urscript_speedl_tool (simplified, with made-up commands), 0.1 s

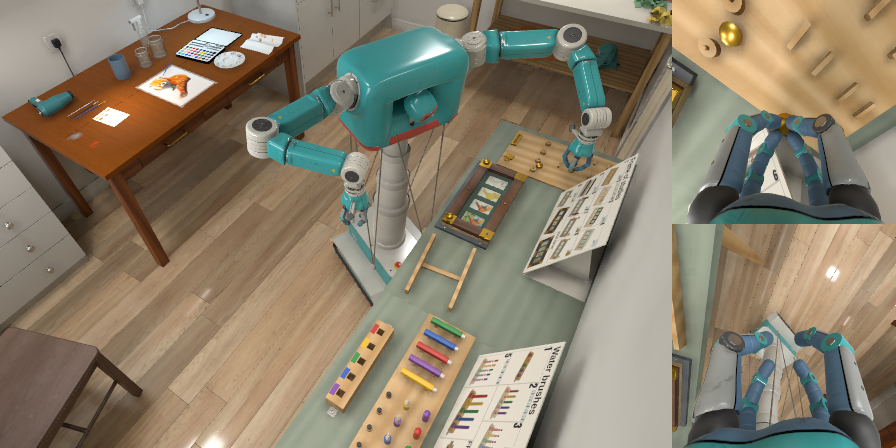R 15 1085 931, -1 100 0, -57 -1 82, 36, tips 0 -25 123, 24 0 123, 0 25 123, -25 0 123. L 811 1159 1213, 0 100 0, 62 0 79, 12, tips 0 12 122, 13 0 122, 0 -13 123, -14 0 122. Base. Camera 1246, -3 77 64, 100 4 0

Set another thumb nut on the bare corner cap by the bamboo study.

right: speedl(in_tool([0.000, 0.000, 0.000, 0.00, 0.00, 0.00]), a=5)
right: rq_move(181)
right: set_thumb([0.000, 0.000, 0.000])
right: set_index([0.000, 0.000, 0.000])
right: set_middle([0.000, 0.000, 0.000])
right: set_ring([0.000, 0.000, 0.000])
left: speedl(in_tool([0.082, -0.218, 0.002, 0.02, 0.03, 0.24]), a=5)
left: rq_move(255)
left: set_thumb([0.000, 0.000, 0.000])
left: set_index([0.000, 0.000, 0.000])
left: set_middle([0.000, 0.000, 0.000])
left: set_ring([0.000, 0.000, 0.000])
set_base([0.000, 0.000, 0.00])
